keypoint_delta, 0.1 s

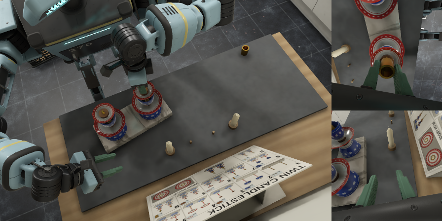R -224 785 204, 65 65 40, 53 0 -85, 39. L -132 705 433, 0 100 0, -14 0 99, 28. Base. Camera 916, -7 90 44, 100 8 0

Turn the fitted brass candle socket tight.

R500500500 L499500500515499473486500529 B500500500
